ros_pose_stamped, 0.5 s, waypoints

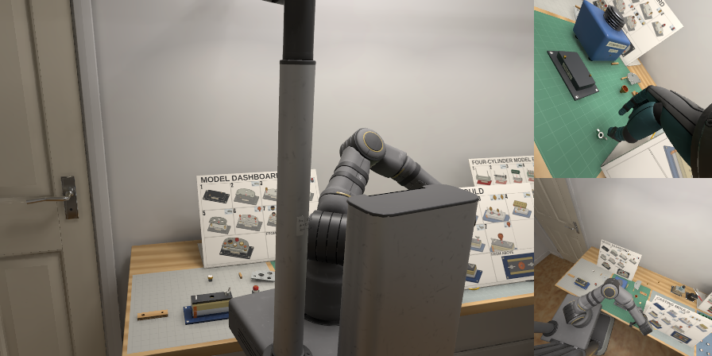R 195 -384 902, 0 1 -100, 99 15 1, 16, tips 13 19 105, 13 59 106, 6 37 62. Base. Camera -630 468 1472, 87 -41 -27, -42 -91 1
pose: {position: {x: 0.1949, y: -0.3841, z: 0.9020}, orientation: {x: -0.653, y: -0.757, z: -0.006, w: 0.003}}
gripper: {position: 0.0162}
thumb: {thumb_x: 0.0126, thumb_y: 0.0194, thumb_z: 0.1048}
index: {index_x: 0.0126, index_y: 0.0594, index_z: 0.1056}
middle: {middle_x: 0.0056, middle_y: 0.0369, middle_z: 0.0623}
base: {forward: 0.0000, left: 0.0000, turn_left: 0.000}

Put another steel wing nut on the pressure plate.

pose: {position: {x: 0.1916, y: -0.3988, z: 0.8596}, orientation: {x: -0.686, y: -0.728, z: -0.001, w: -0.001}}
thumb: {thumb_x: 0.0125, thumb_y: 0.0193, thumb_z: 0.1040}
index: {index_x: 0.0119, index_y: 0.0591, index_z: 0.1055}
middle: {middle_x: 0.0056, middle_y: 0.0370, middle_z: 0.0623}
base: {forward: 0.0000, left: 0.0005, turn_left: -0.001}
